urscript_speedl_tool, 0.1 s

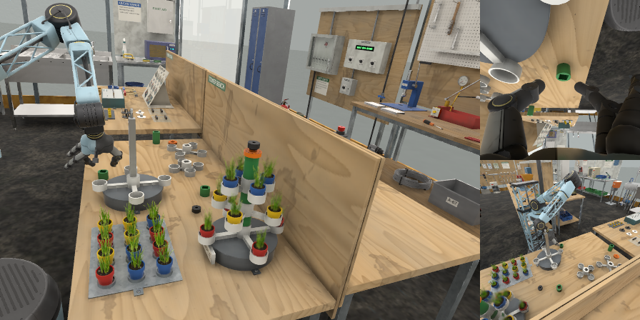R -510 550 1197, -11 86 50, -98 0 -22, 56, tips 0 -41 176, 30 125 157, 0 38 178, -30 125 157. Camera 1408, 4 37 93, 99 -10 0

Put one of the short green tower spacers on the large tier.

speedl(in_tool([-0.073, 0.021, 0.123, 0.02, 0.02, -0.12]), a=5)
rq_move(160)
set_thumb([0.000, 0.000, 0.000])
set_index([0.000, 0.000, 0.000])
set_middle([0.000, 0.000, 0.000])
set_ring([0.000, 0.000, 0.000])
